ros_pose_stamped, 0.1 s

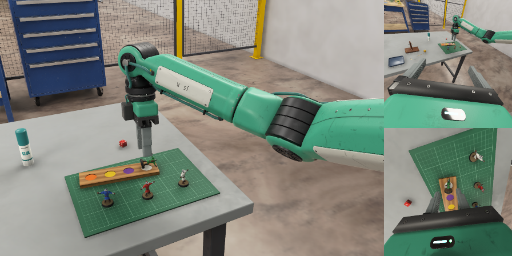R 629 -607 884, -6 13 -99, -62 77 14, 40. L 553 67 1108, 20 -93 -29, -98 -21 -3, 110. Camera 309 46 1309, 26 -85 -46, -95 -30 1
right_pose: {position: {x: 0.6291, y: -0.6073, z: 0.8837}, orientation: {x: 0.331, y: -0.941, z: -0.070, w: 0.007}}
right_gripper: {position: 0.0405}
left_pose: {position: {x: 0.5527, y: 0.0668, z: 1.1078}, orientation: {x: 0.619, y: -0.512, z: 0.469, w: 0.367}}
left_gripper: {position: 0.1100}

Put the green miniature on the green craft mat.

right_pose: {position: {x: 0.6286, y: -0.6066, z: 0.8771}, orientation: {x: 0.263, y: -0.960, z: -0.098, w: 0.012}}
left_pose: {position: {x: 0.5525, y: 0.0668, z: 1.1080}, orientation: {x: 0.618, y: -0.512, z: 0.469, w: 0.367}}
